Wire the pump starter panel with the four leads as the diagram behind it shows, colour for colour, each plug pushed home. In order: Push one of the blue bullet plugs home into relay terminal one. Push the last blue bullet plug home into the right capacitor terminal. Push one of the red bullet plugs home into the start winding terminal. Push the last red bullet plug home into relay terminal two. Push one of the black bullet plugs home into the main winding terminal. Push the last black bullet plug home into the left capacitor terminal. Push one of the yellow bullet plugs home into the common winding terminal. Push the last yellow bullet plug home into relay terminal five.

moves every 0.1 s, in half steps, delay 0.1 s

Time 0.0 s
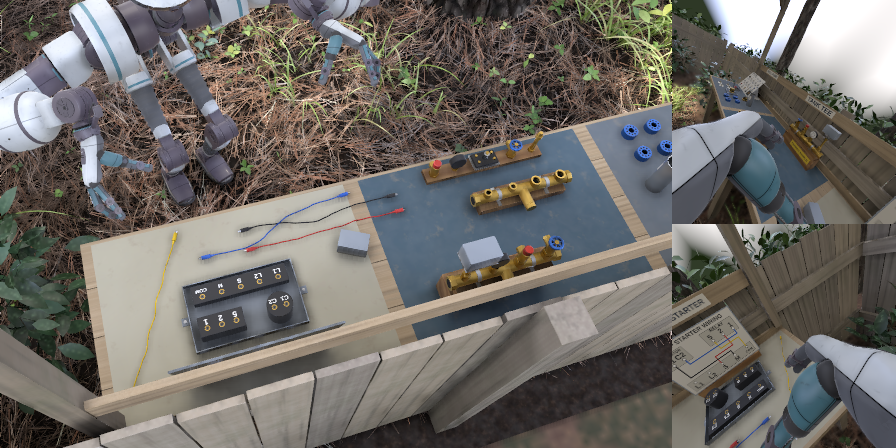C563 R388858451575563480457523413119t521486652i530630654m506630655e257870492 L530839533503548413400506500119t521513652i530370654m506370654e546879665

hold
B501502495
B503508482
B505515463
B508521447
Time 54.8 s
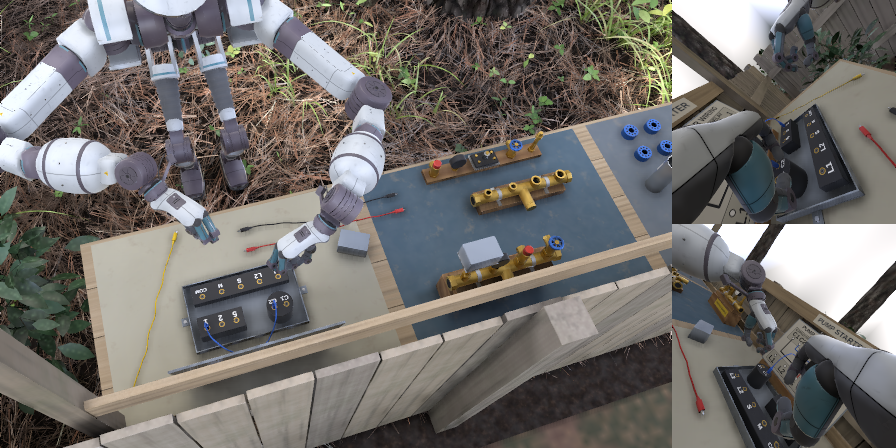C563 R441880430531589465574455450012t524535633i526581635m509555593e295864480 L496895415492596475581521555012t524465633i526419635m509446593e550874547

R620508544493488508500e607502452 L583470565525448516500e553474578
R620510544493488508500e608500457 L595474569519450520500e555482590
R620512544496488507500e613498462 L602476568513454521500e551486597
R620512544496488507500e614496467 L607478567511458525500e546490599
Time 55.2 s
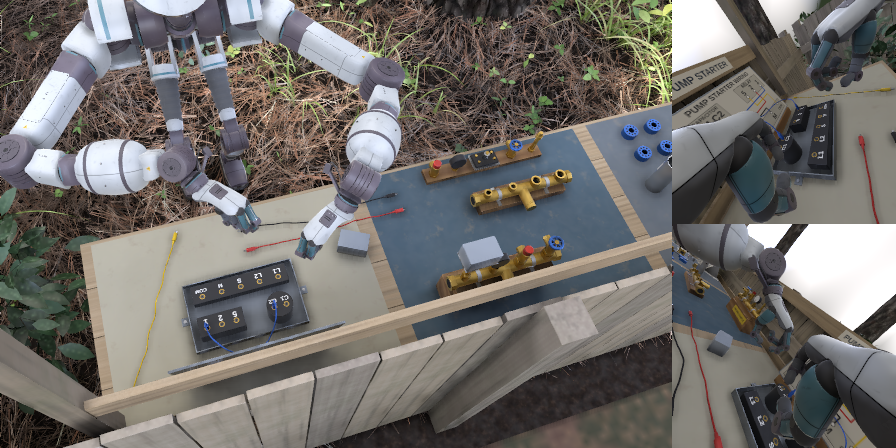C563 R466882439529589465581458459012t524535633i526581635m509555593e318864470 L513889429486598487553519582012t524465633i526419635m509446593e561869565

R620514544495486509500e616494473 L607480567510462526500e540494598
R620514544493486508500e616492480 L607482567509466528500e534496592
R618514543493486508500e618490486 L610482566511468529500e527494588
R617516545494486510500e619490493 L611486564512472532500e522494579
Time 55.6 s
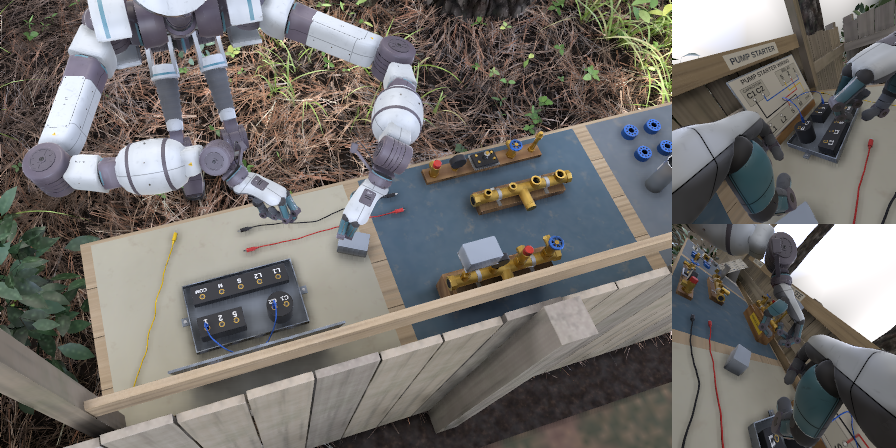C563 R491885448527590464587462468012t524535633i526581635m509555593e342862466 L535885443471595488526520595012t524465633i526419635m509446593e568868585

R618516543494484510500e620490498 L611488564513474530500
R620518544492484510500e619488504 L611488564513476530500
R618520543492484510500e618486511 L611488564514476528500
R618522543494482510500e617486517 L611490564514478528500
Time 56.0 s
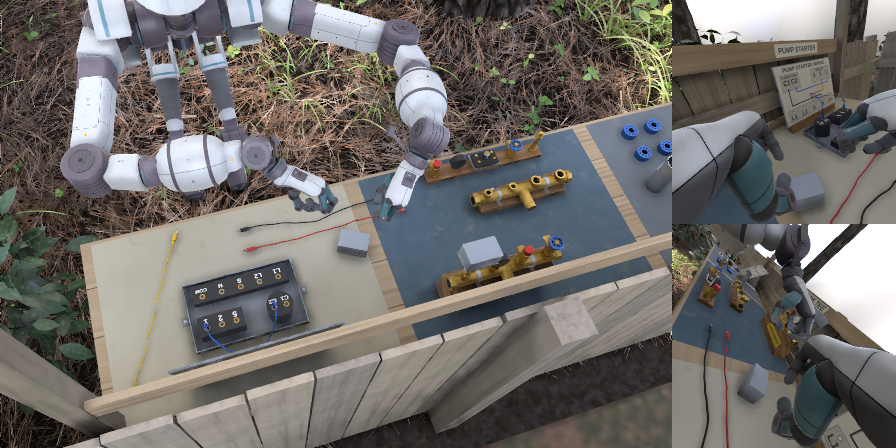C563 R515889457523590463592468479012t524535633i526581635m509555593e368859467 L557882457452587489503515599012t524465633i526419635m509446593e571866599

R618524543494480510500e622486524 L610490561514480528500
R618526543491480511500e618488531 L610492561515482527500
R615530544490478513500e617488537 L610492561514484524500
R614534543489476515500e619490546 L610490561510490515500
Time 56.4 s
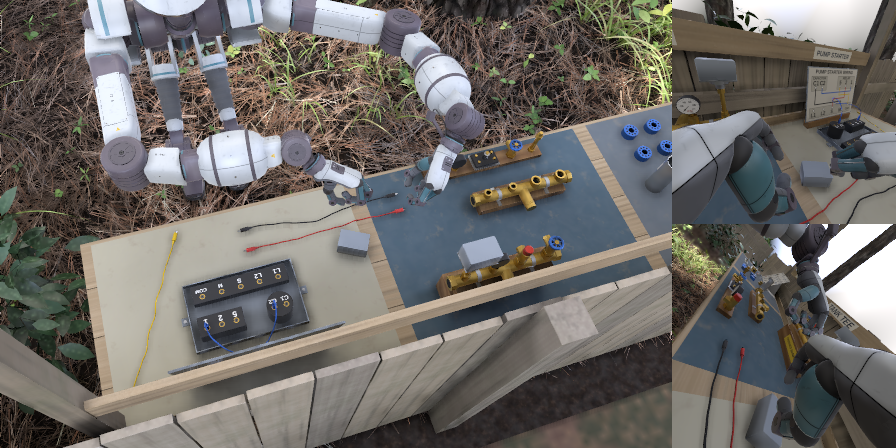C563 R540894466520590461597476494012t524535633i526581635m509555593e393856473 L580879470437577489487504599012t524465633i526419635m509446593e572865605

R612542542490472517500e621496554 L607490559503496506500
R608552540488466521500e623502564 L586492548
R597562536485462523500e617512570 L559498533501500498500
R567558524488468518500e583518556 L531498515
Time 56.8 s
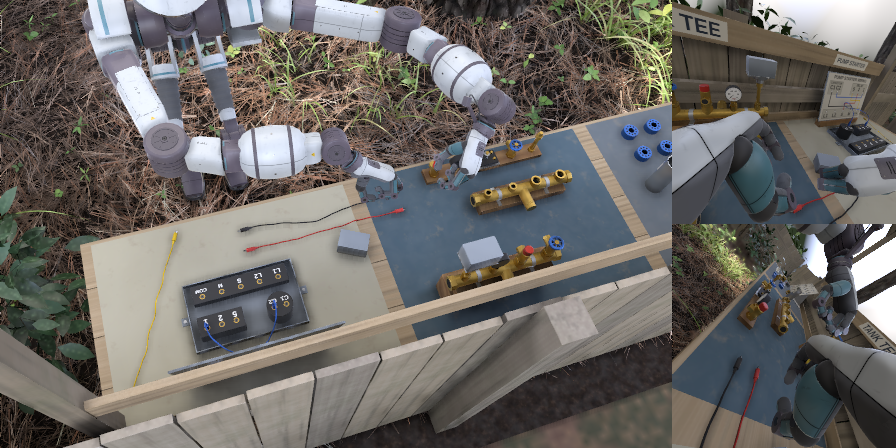C563 R562904474515590458598491516012t524535633i526581635m509555593e418856486 L599878482434574488483500599012t524465633i526419635m509446593e572864605

R533548511491480511500 L512498507
R509530500495490504500
hold
R500502500
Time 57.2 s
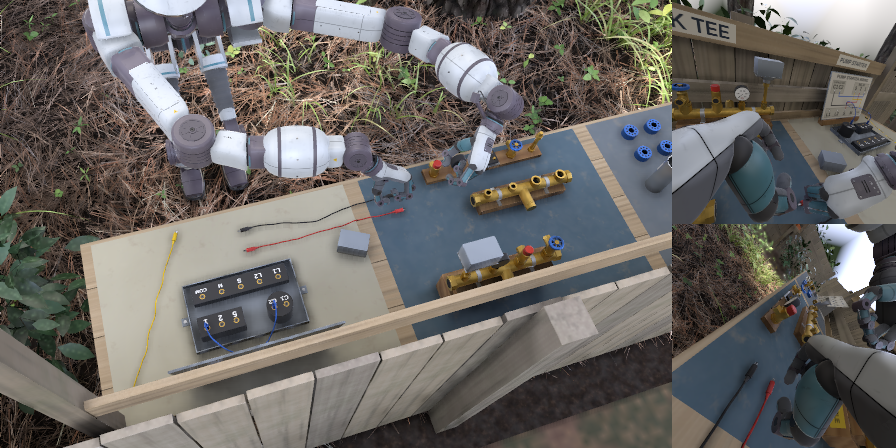C563 R569912476514588455596500529012t524535633i526581635m509555593e425859490 L602877483434574489483500599012t524465633i526419635m509446593e572863604

hold
hold
hold
R499514502
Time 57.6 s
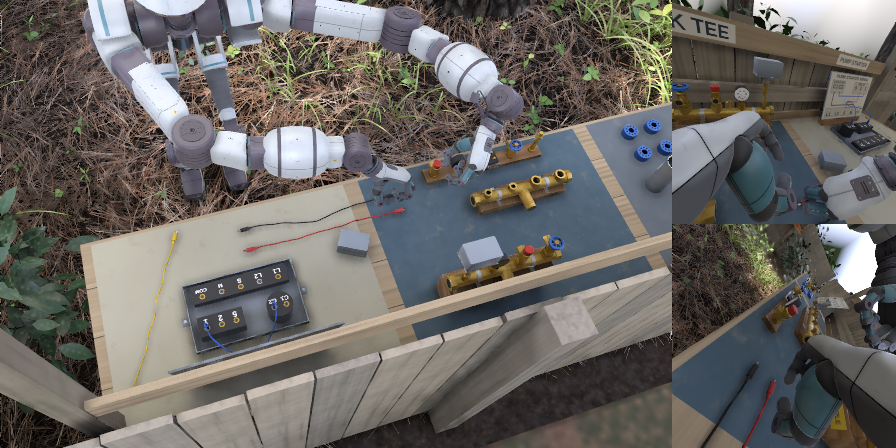C563 R569912477514588455596500529012t524535633i526581635m509555593e424859490 L602877483434574489483500599012t524465633i526419635m509446593e572863604

R497528505
R498536508
R499534506
R500534504502500501500
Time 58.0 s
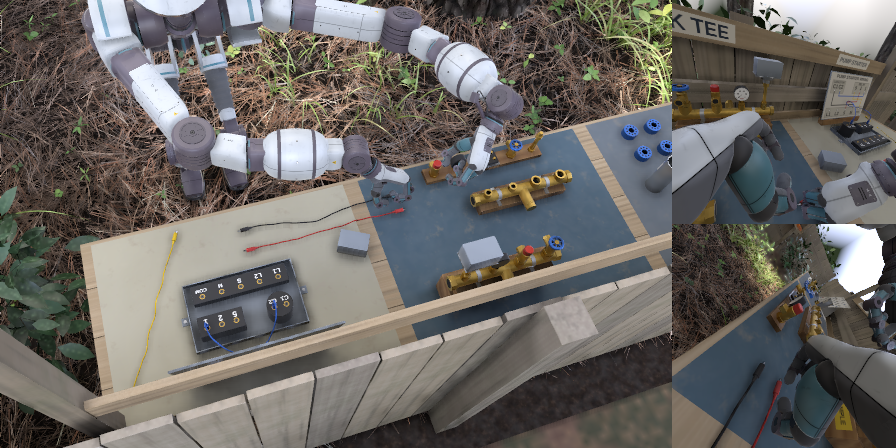C563 R569917478514588455596500529012t524535633i526581635m509555593e424863490 L602877483434575489483500599012t524465633i526419635m509446593e572863604

R500532500 L500500500
R500526496
R502518492
R503508486e505498503
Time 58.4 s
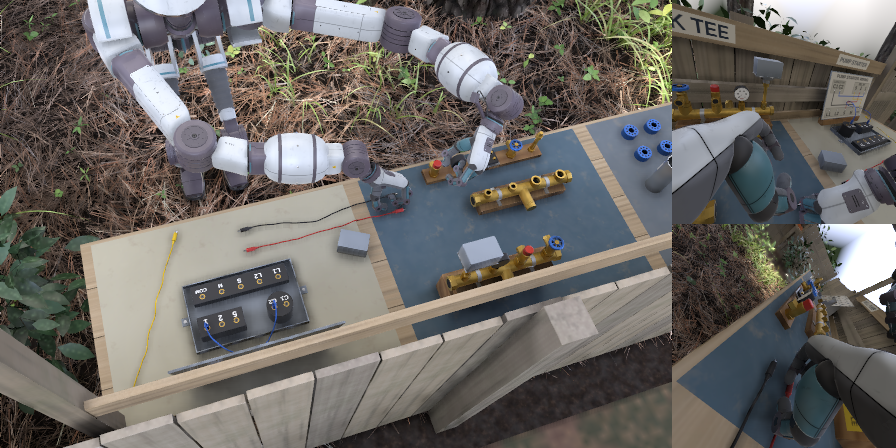C563 R569923477514589456596500529012t524535633i526581635m509555593e425866491 L602877483434575489483500599012t524465633i526419635m509446593e572863604

R505502482
R506500476
R507502479
R503500486
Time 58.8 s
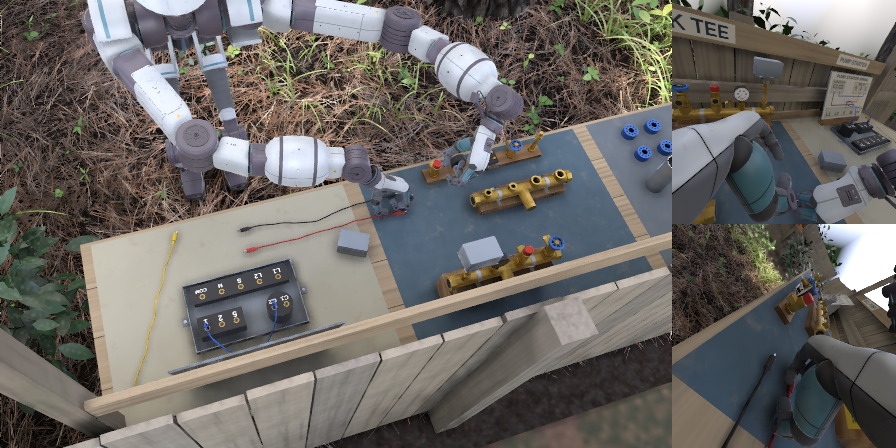C563 R570924474514589456596500529012t524535633i526581635m509555593e426866492 L602877483434575489483500599012t524465633i526419635m509446593e572863604

R500494496
R498478499504506497500
R498462499511514492500
R497458498523526488500
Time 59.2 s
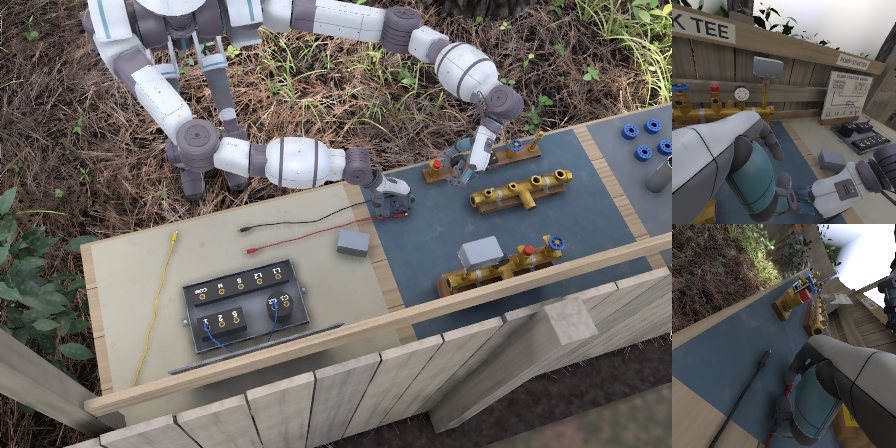C563 R570921472513589457596498526012t524535633i526581635m509555593e425865491 L602877483434574489483500599012t524465633i526419635m509446593e572863604

R494462494532538484500
R492470493536542481500e472498480
R491474495537542479500
R489480496536544481500
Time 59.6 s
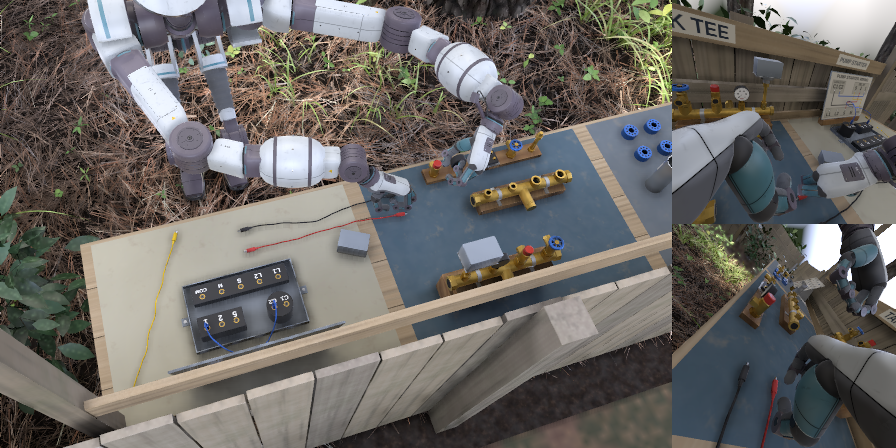C563 R569914472516595474599483499012t524535633i526581635m509555593e420865487 L602877483434574489483500599012t524465633i526419635m509446593e572863604

R488486498538544482500
R489490496537544479500
R489496496537542479500e469516482
R486500497537542479500e470504481
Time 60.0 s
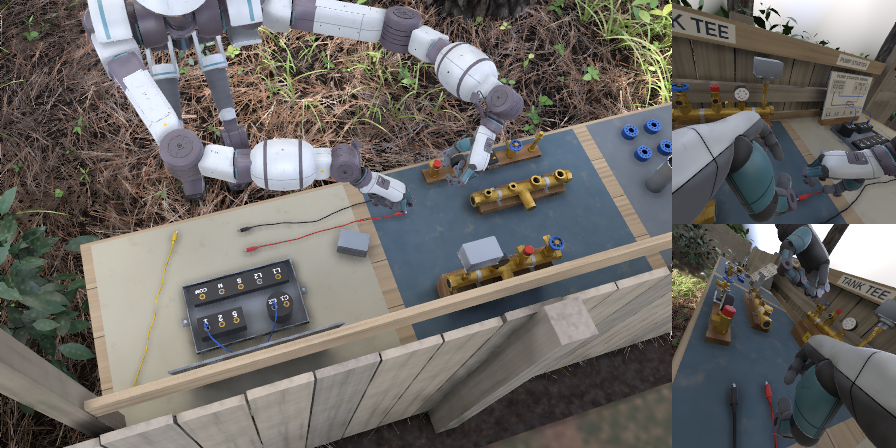C563 R567911473525597494589475463012t524535633i526581635m509555593e414869484 L602877483434574489483500599012t524465633i526419635m509446593e572863604

R488502498536544481500e473518487
R487508499538544482500e477536492 L500500500
R488512500538542480500e480522491
R489514499537542479500e482522492
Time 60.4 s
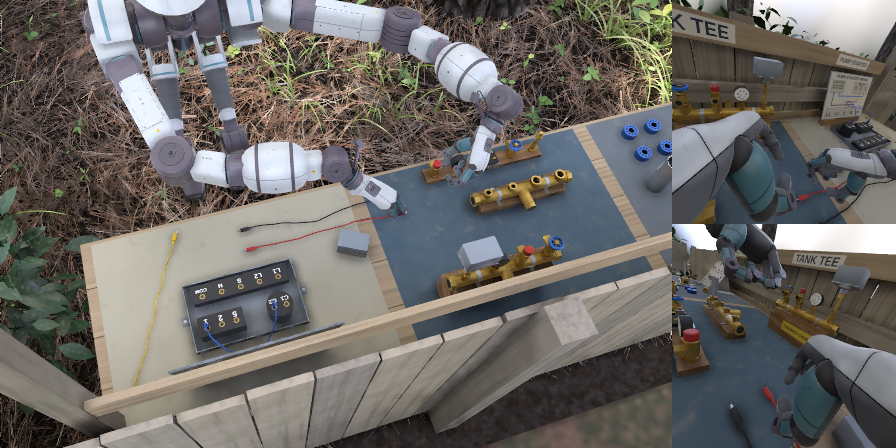C563 R565911473539592510570478432012t524535633i526581635m509555593e408874481 L602877483434574489483500599012t524465633i526419635m509446593e572863604

R491518500536544481500e484524496
R492522502538544482500e489528499
R494522499536542481500e494536503
R496522500528532486500e496540507
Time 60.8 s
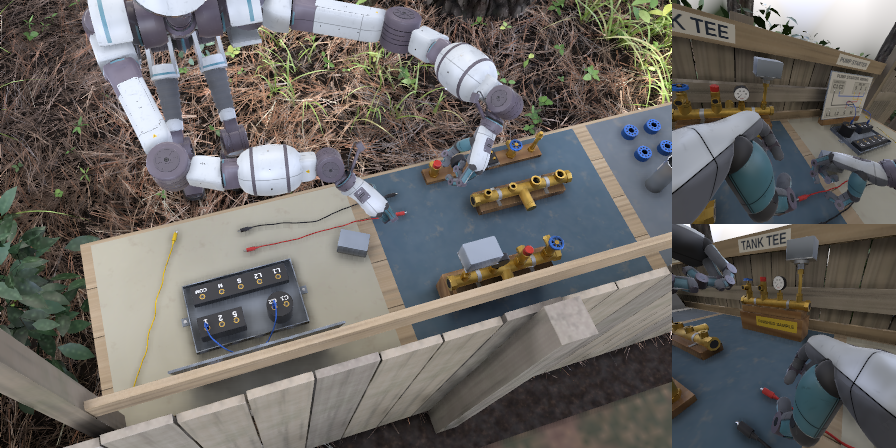C563 R564915473556581519543491410012t524535633i526581635m509555593e406880481 L602877483434574489483500599012t524465633i526419635m509446593e572863604

R497520501519522490500e500520504
R499510502509512496500e503494499
R499506502504506497500e502482497
hold
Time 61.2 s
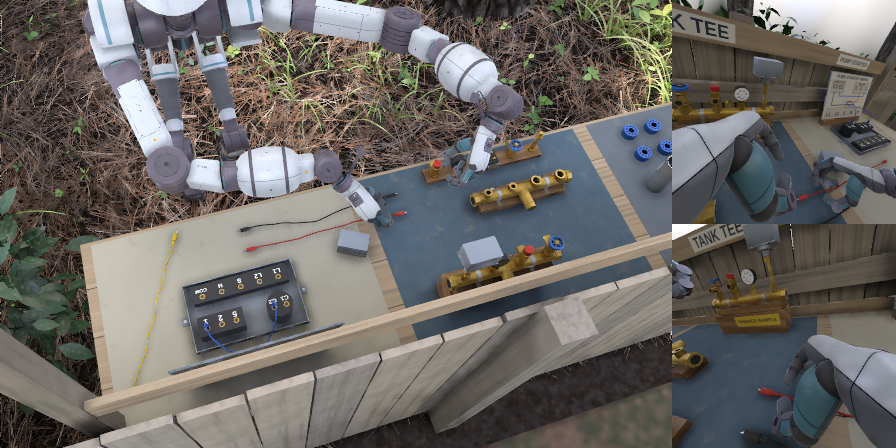C563 R564917473564574520530500404012t524535633i526581635m509555593e405881481 L602877483434574489483500599012t524465633i526419635m509446593e572863604

hold
hold
R508502502t500501500i500498500
R518508505i500499500
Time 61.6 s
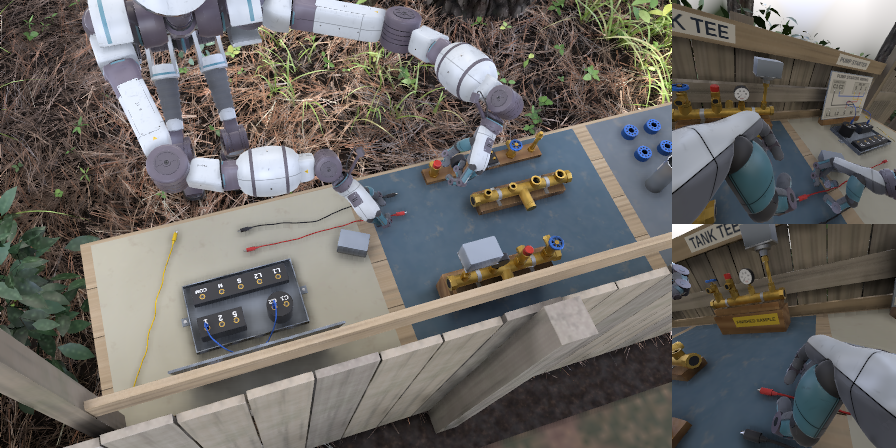C563 R564918473564574520529500404012t524535633i526581635m509555593e406880481 L602877483434575489483500599012t524465633i526419635m509446593e572863604

R526514507t500503499i500497499m500500499
R529520505t500502500i500498500m500500501
R530524503500498500500t500501499i500498499m500499500
R527526497t501504498i501496498m500500497
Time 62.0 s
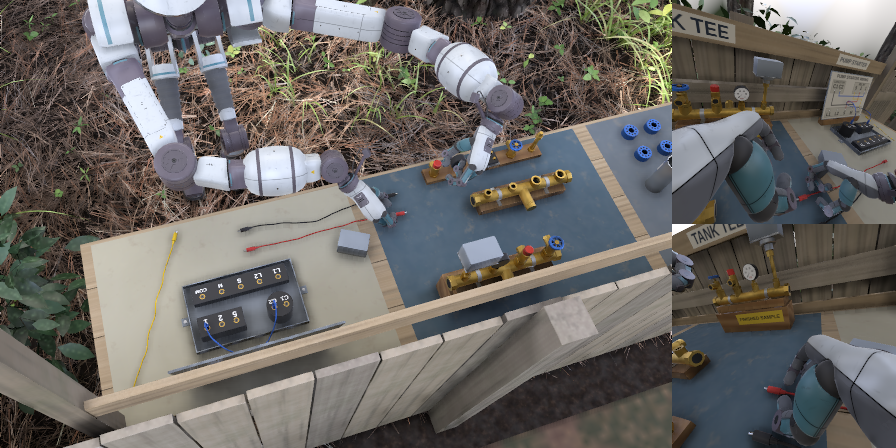C563 R570922475564574520530500405008t524538633i526578635m509554593e411883485 L602877483434575489483500599012t524465633i526419635m509446593e572863604

R518520496t500501500i500500501m499500500e519502511
R510514494i500499500
R505508496i499502501m500500502
hold
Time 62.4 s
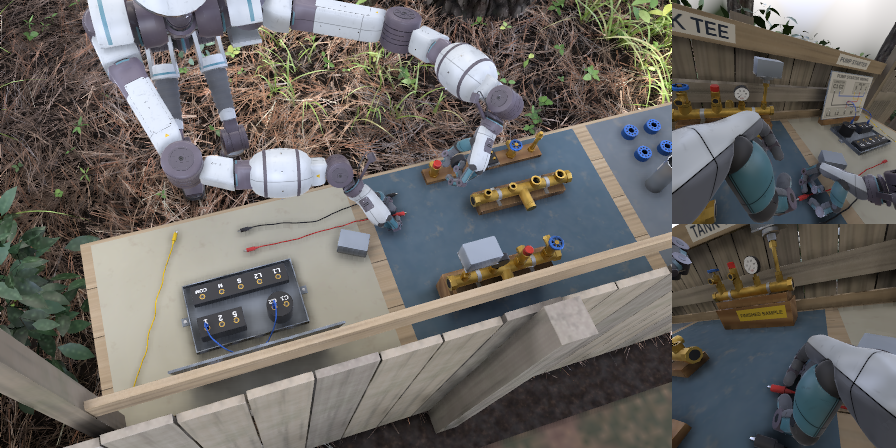C563 R573925474564574521530500405006t525539633i526577635m508554592e414883487 L602877483434575489483500599012t524465633i526419635m509446593e572863604

hold
R502504501
Rt499499501
Ri500501501
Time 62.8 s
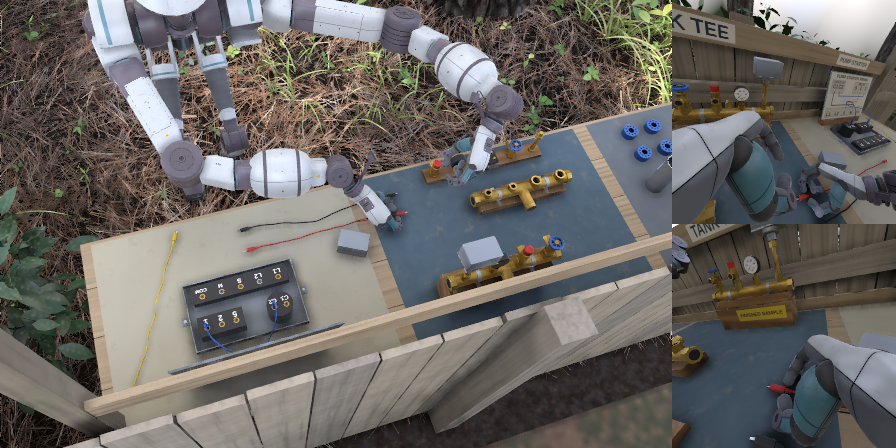C563 R573925474564574520530500405006t525539633i526578635m509554593e414883487 L602877483434575489483500599012t524465633i526419635m509446593e572863604

hold
R503502499
R503498499t499498501
R502494501
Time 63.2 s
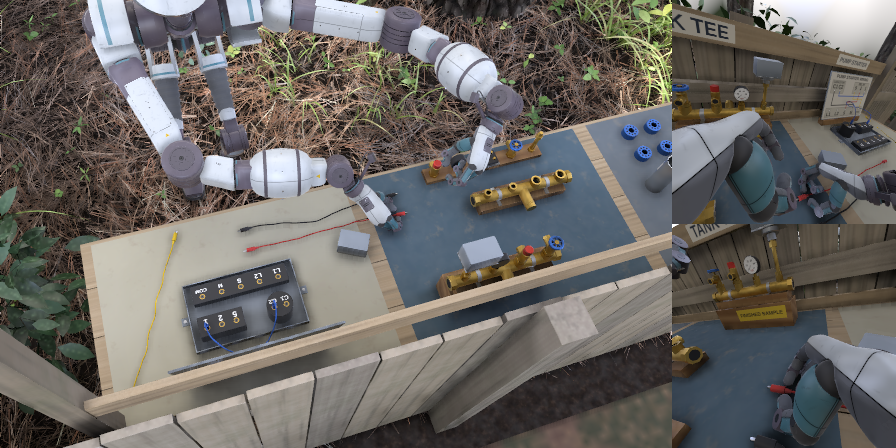C563 R573925474564574520530500405007t524539633i526578636m509554593e414883487 L602877483434575489483500599012t524465633i526419635m509446593e572863604

R502494501
R503498502t500501500
R503504499
R502508501
